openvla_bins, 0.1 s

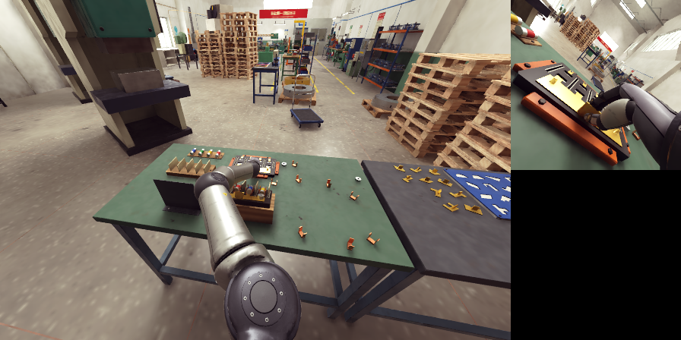R -19 -7 926, -6 45 89, 21 -86 46, 3, tips 12 31 104, 20 47 106, 5 47 105, -9 36 47. Base. Head -80 38. Camera 1456, 0 -79 -62

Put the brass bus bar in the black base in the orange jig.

128 120 121 128 128 128 52 128 124 128 127 132 128 128 132 128 128 128 129 128 128 128 128 128
